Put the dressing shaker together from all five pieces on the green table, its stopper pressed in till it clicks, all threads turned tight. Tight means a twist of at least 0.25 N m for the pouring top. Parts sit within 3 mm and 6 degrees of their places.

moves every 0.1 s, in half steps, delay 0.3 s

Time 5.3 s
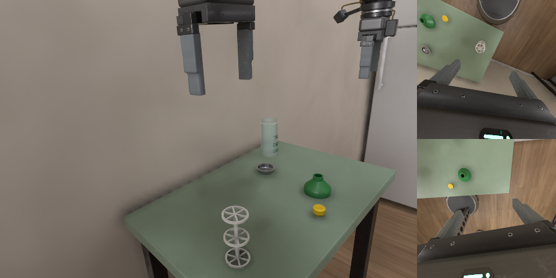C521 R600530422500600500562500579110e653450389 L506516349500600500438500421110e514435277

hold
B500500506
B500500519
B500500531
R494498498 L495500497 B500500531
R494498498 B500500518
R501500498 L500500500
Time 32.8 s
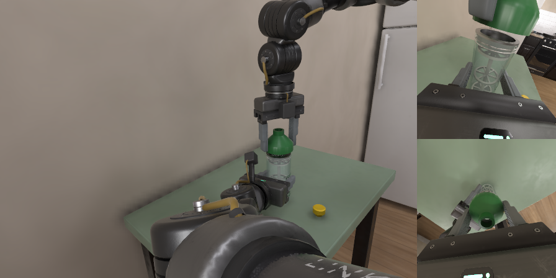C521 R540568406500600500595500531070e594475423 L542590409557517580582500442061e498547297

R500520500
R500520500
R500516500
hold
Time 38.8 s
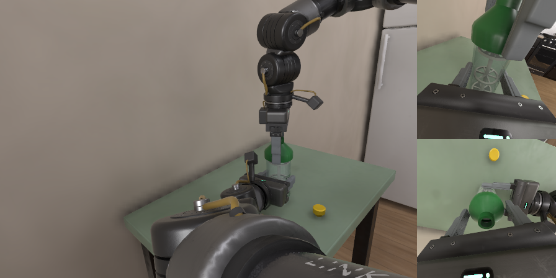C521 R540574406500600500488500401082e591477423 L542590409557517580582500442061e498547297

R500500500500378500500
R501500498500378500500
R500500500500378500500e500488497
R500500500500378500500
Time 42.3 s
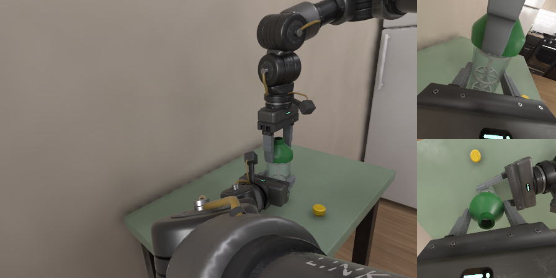C521 R540574406500600500415500448070e593484425 L542590409557517580582500442061e498547297

R500500500500620500500
R500500500499620502500
R500500500499622502500e504504501
R500500500500622500500e498494499
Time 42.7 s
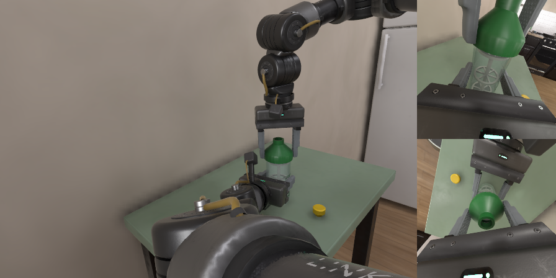C521 R540574406500600500404500528070e593483425 L542590409557517580582500442061e498547297

R500500500500622500500e495486496
R500500500502622501500
R500500500502622501500
R500500500500622500500e502506501
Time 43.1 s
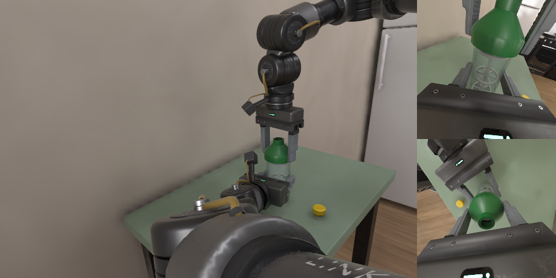C521 R540575406500600500457501590070e593483425 L542590409557517580582500442061e498547297

R499500502500622500500
R500500500502614501512
R500500500502574501500
R500500500500532500500
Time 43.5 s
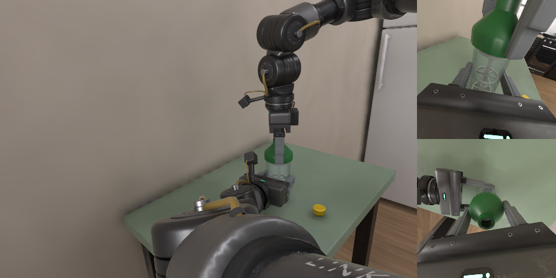C521 R540575406500600499538501592070e593483425 L542590409557517580582500442061e498547297

hold
R498500499500494500500
R501500498500456500500e497492498
R501500498500416500500
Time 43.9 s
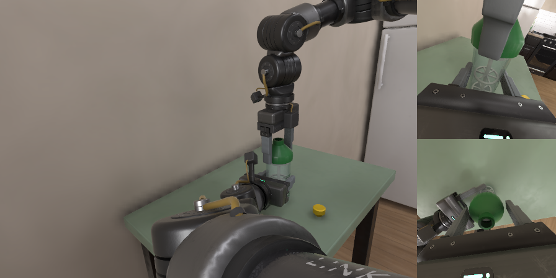C521 R540575407500600500574500567082e594485425 L542590409557517580582500442061e498547297

R500498500500392500500
R500500500500386500500
R500500500500386500500e497490498
R500500500500386500500
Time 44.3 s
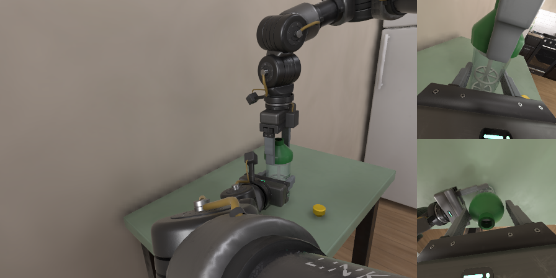C521 R540575406500600500545500589082e593484425 L542590409557517580582500442061e498547297

R500498500502386501500
R500500500502394501460e497490498
R500500500500432500460
R500500500500470500460
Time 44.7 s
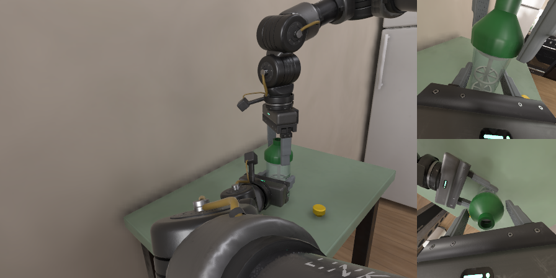C521 R540575406500600499469501595082e593482425 L542590409557517580582500442061e498547297

R501500498500494500460
R500500500500500500490
R500500500500500500490
R500500500500508500490
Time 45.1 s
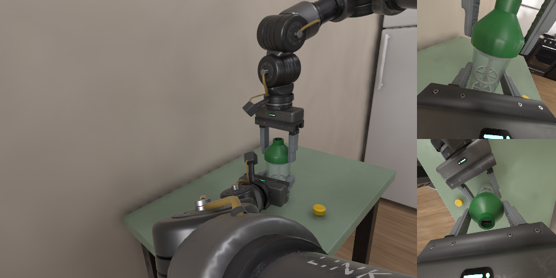C521 R540575406500600499434500575070e593481424 L542590409557517580582500442061e499547297

R500500500500548500500
R500500500500590500500
R500500500500616500500
R500500500500622500500e502506501
R500500500500624500500
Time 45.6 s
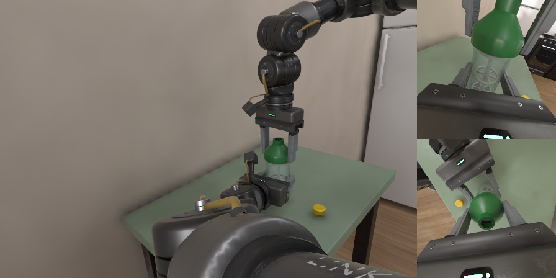C521 R540575406500600499450500586069e593482425 L542590409557517580582500442061e499547297

R500500500500614500500
R500500500500576500500
hold
hold
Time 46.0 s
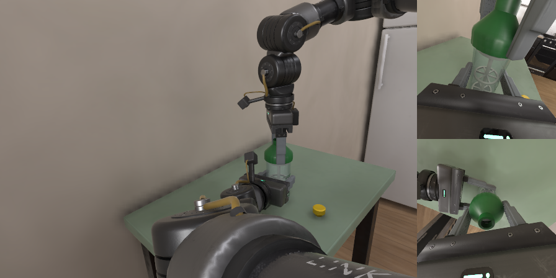C521 R540575406500600500530500595069e593484425 L542590409557517580582500442061e498547297

hold
R500500500500536500500e498496499
R500498500500564500513
R500498500500558500500
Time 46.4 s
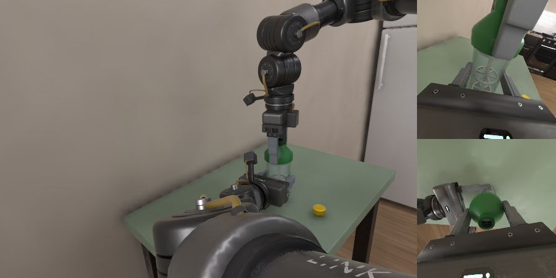C521 R540575406500600500549500587069e594484425 L542590409558517580581500441061e499547297

hold
hold
R501500498500496500500
R500500500500454500500
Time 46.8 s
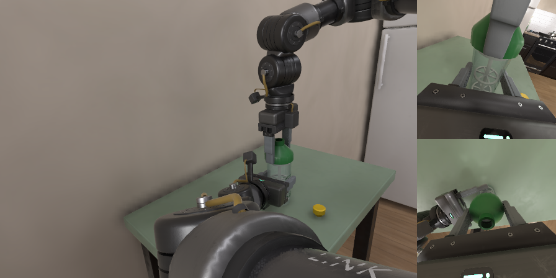C521 R540575406500600500572500569079e594484425 L542590409559517579580500440061e499547297

R500500500500406500500
R498500499500378500500e497488498
R500500497500372500500
R498500499501372498500
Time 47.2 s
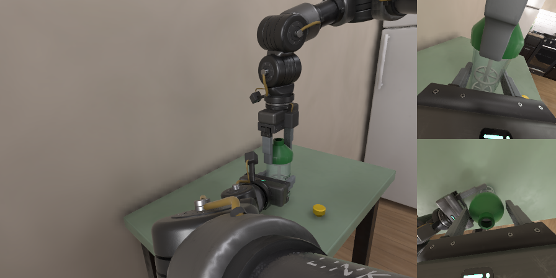C521 R540575407500600500559500581082e594484425 L542590409557517580582500442061e498547297

R500500500500372500500e497490498
R500500500500372500500
R500498500500372500500
R500500500500372500500
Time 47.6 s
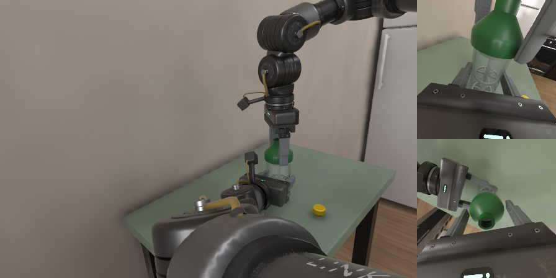C521 R540575406500600500476500597082e593482424 L542590409557517580582500442061e498547297

R500500500500380500460e497490498
R500500500502422501460
R498498499502466501460
R500500500500494500460
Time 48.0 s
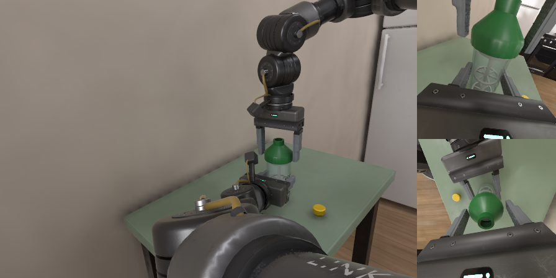C521 R540575406500600499410500543082e593481424 L542590409557517580582500442061e498547297

R498500499500500500490
R500500500500500500490
R500500500500506500490
R500500500500538500500
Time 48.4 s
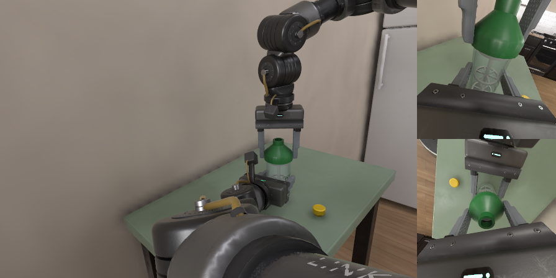C521 R540575406500600500402500520070e592480424 L542590410557517581582500443061e498547297

R500500500500576500500
R498500499500602500500e502502501
R499500502500604500500
R499500502500572500500
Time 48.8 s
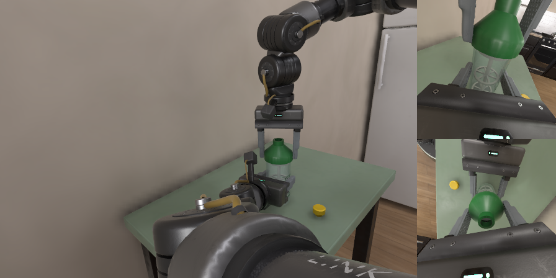C521 R540575406500600500408500540070e592481424 L543590409560517578580500440062e499546297

R497500500502536501500
L498500503
hold
R498500503
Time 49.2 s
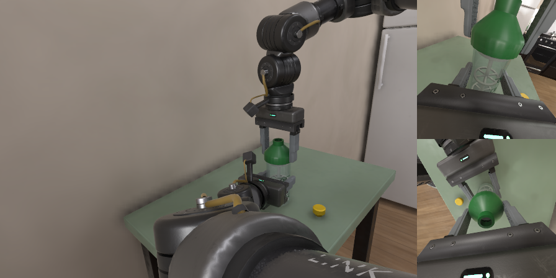C521 R540575406501600499435501576071e593481424 L542590409560517578579499439061e499547297

R498500503502508501516
hold
hold
hold
R502486497500506500500
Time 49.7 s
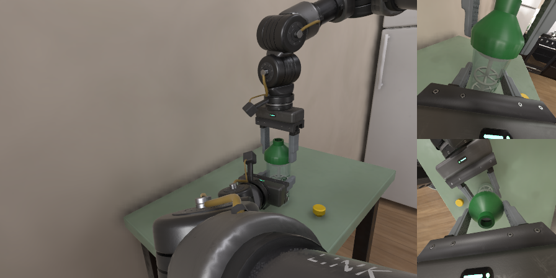C521 R540575406500600500437500577083e593481424 L542590409558517580581500441061e498547297

R505464494500514500500
R518440481500534500500
R540426463500562500500e539442493
R561446443500584500490e543450494
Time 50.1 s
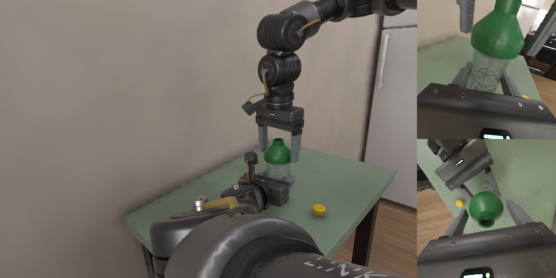C521 R540572406500600500441500581086e593480424 L542590409557517580582500442061e498547297

R573492431500596500500e536482500
R574552433498586499477e515528510
R559598445498566499500e489558514
R541622461498540499487e473580514
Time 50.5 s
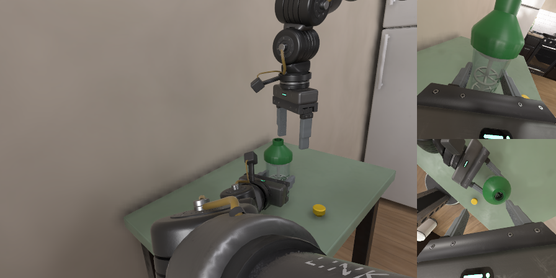C521 R551563396499600501488499599076e601472423 L542590409557517580582500442061e498547297

R526632474498518499500e473592514
R516614487e483588509
R508588493e495580506
R504552498e502556504
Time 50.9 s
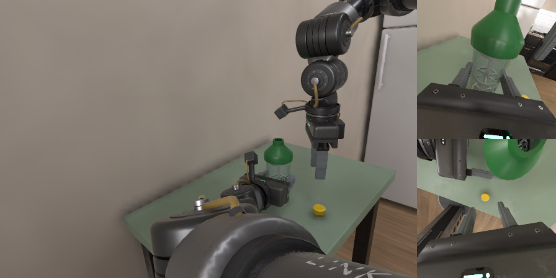C521 R560585388500600500521500598049e597487426 L542590409557517580582500442061e498547297

R501524498
hold
hold
hold
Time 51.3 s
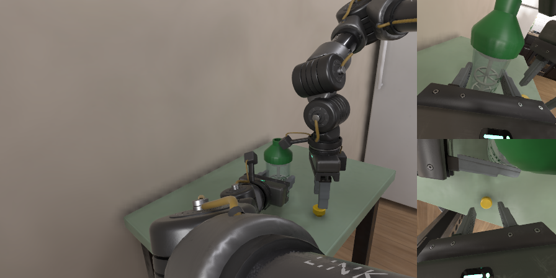C521 R561597387501600500521500598049e596498427 L542590409557517580582500442061e498547297

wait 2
R499516502
R499530502
R500536500
R500530497500500500460
R501518498502500501460
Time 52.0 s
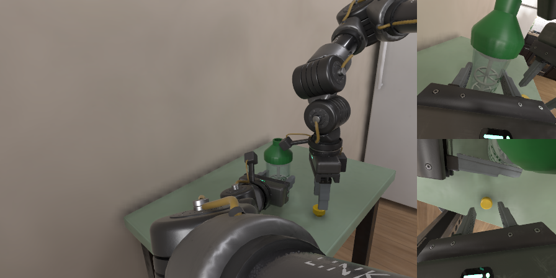C521 R561599387500600500521500598049e596500426 L542590409557517580582500442061e498547297

R500506500502500501460
R500500500500500500460
hold
hold
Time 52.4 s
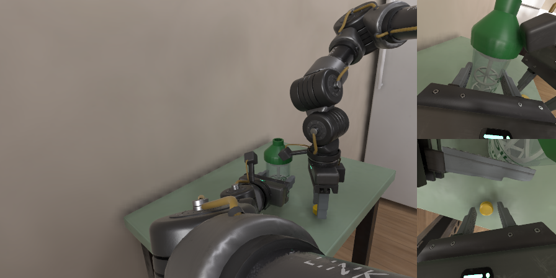C521 R561604387500600500520500598032e595503426 L542590409557517580582500442061e498547297

R500496500
R500474500
R497444500
R492406504
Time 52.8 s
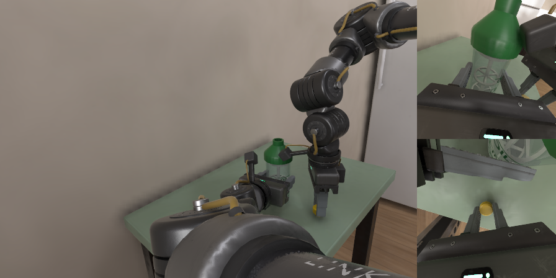C521 R561604387500600500520500598027e595503426 L542590409557517580582500442061e498547297

R488378508500500500500e518408499
R481362518
R472358526
R460366537e522398482
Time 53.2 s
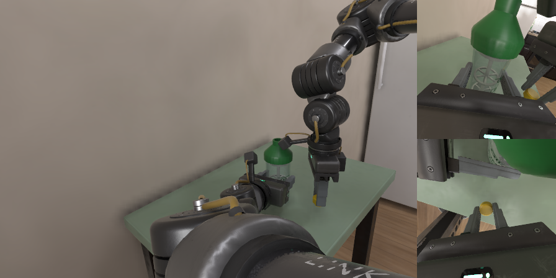C521 R560591388500600500520500598027e598492427 L542590409557517580582500442061e498547297

R447378547e509404476
R430406562e488428477
R422438568e468452482
R438488555e462474487
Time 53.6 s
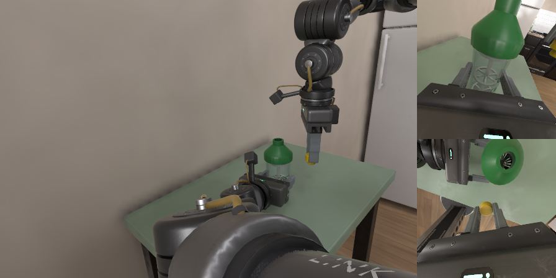C521 R554564394499600500520500598027e602472423 L542590409557517580582500442061e498547297

R463522534e471494495
R486528514
hold
R500502500
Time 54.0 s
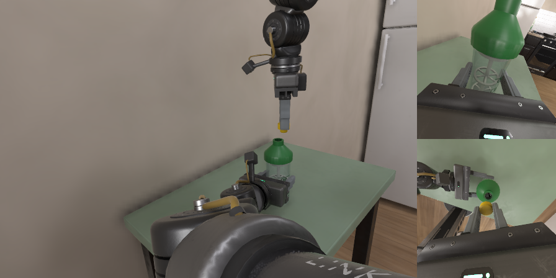C521 R541555405501600500520500598027e596466420 L542590409557517580582500442061e498547297

hold
hold
hold
R501502498
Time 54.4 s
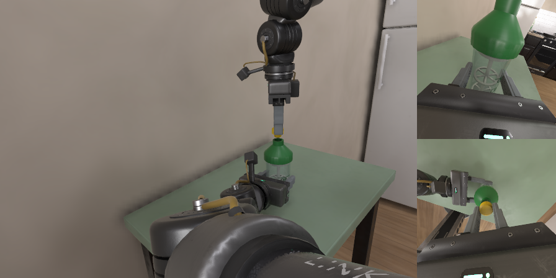C521 R540557406500600500521500598027e595467421 L542590409557517580582500442061e498547297

R502508497
R501514498
R500518500
R500518500
R501516498
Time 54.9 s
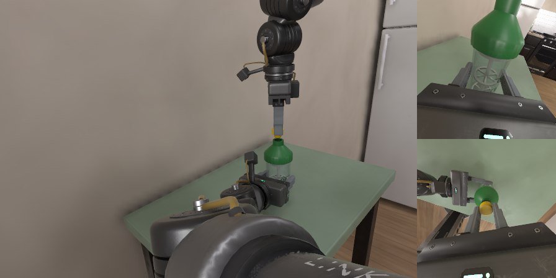C521 R540559406500600500520500598027e595468421 L542590409557517580582500442061e498547297

hold
hold
hold
hold
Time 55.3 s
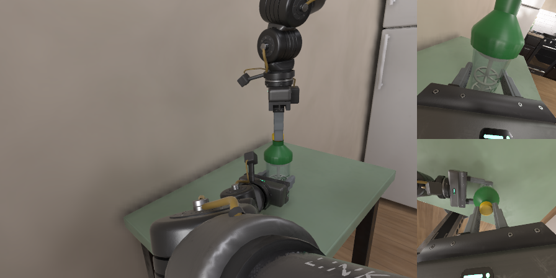C521 R540562406500600500520500598027e594469421 L542590409557517580582500442061e498547297

R500508500
R500514500
R500520500
R500526500
R499526502
R499524502
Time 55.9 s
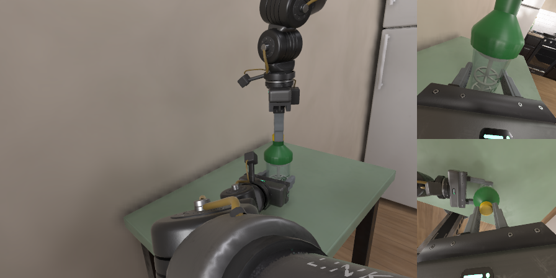C521 R540562406500600501520499598027e594470422 L542590409557517580582500442061e499547297

R499514502
R500504500
R500496500
R500490500
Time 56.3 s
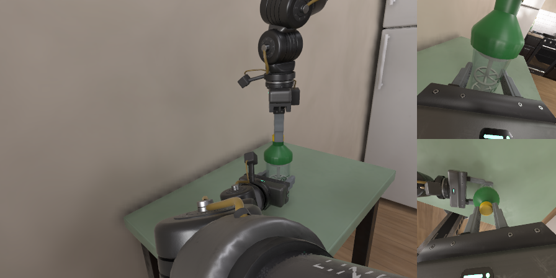C521 R540562406500600500520500598027e594470422 L542590409557517580582500442061e499547297

R500488500
hold
hold
hold
